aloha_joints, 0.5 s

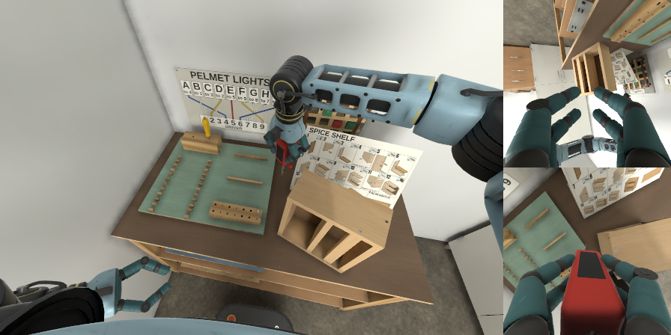R joints 100 14 -102 81 -87 83 14, 523 -27 387, 12 -7 -99, -62 -79 -2, 33, tips 20 -23 129, 19 27 130, -19 23 130, -19 -25 131. L joints 65 124 -137 136 -13 36 -70, 181 220 293, 42 -81 -41, 91 39 17, 18, tips 19 17 131, 19 -17 131, -19 -17 131, -19 16 131. Torso joints 912. Base. Head 8 52. Camera 128 13 805, 61 8 -79, 14 -99 0
[1.141, 2.170, -2.392, 2.381, -0.229, 0.620, -1.223, 0.16, 0.019, 0.017, 0.131, 0.019, -0.017, 0.131, -0.019, -0.017, 0.131, -0.019, 0.016, 0.131, 1.741, 0.245, -1.776, 1.406, -1.522, 1.448, 0.244, 0.30, 0.020, -0.023, 0.129, 0.019, 0.027, 0.130, -0.019, 0.023, 0.130, -0.019, -0.025, 0.131, 0.912, 0.000, 0.000, 0.000, 0.139, 0.906]

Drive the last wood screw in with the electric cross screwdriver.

[1.142, 2.169, -2.394, 2.381, -0.229, 0.620, -1.225, 0.16, 0.019, 0.017, 0.131, 0.019, -0.017, 0.131, -0.019, -0.016, 0.131, -0.019, 0.017, 0.131, 1.481, 0.024, -1.837, 1.124, -1.543, 1.313, 0.281, 0.16, 0.018, 0.015, 0.107, 0.019, -0.029, 0.088, -0.019, -0.029, 0.089, -0.019, 0.029, 0.087, 0.912, 0.000, 0.000, 0.000, 0.138, 0.906]
